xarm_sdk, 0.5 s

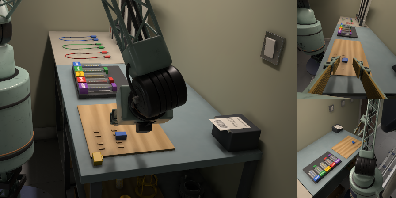R -276 -539 981, 77 19 -61, 24 -97 0, 56. Base. Camera -1129 -569 1438, 91 -2 -41, 1 -100 9
arm.set_servo_cartesian([-276.4, -538.6, 981.2, 179.9, -52.4, 14.1])
arm.set_gripper_position(270)
base.move(0.0, 0.0, 0.0)

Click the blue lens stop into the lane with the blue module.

arm.set_servo_cartesian([-276.7, -538.8, 981.0, 179.9, -52.5, 14.1])
base.move(38.2, 14.1, 0.0)
